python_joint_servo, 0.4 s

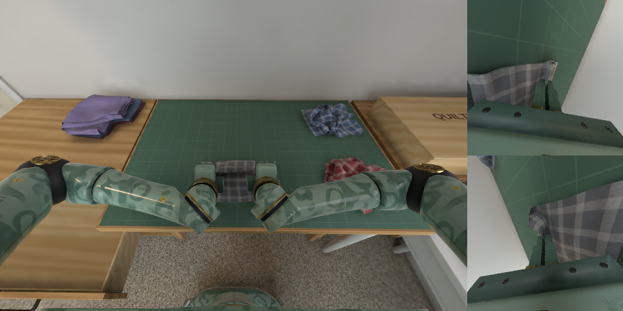R joints 71 29 -100 125 38 -117 48, 481 -80 825, 82 1 -57, -57 0 -82, 3. L joints 74 27 -103 124 41 -119 52, 477 71 824, 82 -1 -58, 58 -1 82, 3. Torso joints 254. Base. Head 0 52. Camera 177 0 1282, 62 0 -78, 0 -100 0
right.servo_j([1.231, 0.503, -1.746, 2.177, 0.670, -2.046, 0.837])
right.gripper.move(0.003)
left.servo_j([1.285, 0.463, -1.804, 2.168, 0.724, -2.070, 0.906])
left.gripper.move(0.003)
torso.move(0.254)
base.move(0.000, 0.000, 0.000)
head.move(0.002, 0.901)

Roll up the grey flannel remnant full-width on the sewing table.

right.servo_j([1.216, 0.501, -1.746, 2.179, 0.669, -2.067, 0.846])
right.gripper.move(0.006)
left.servo_j([1.268, 0.462, -1.805, 2.174, 0.724, -2.096, 0.918])
left.gripper.move(0.000)
head.move(0.002, 0.902)
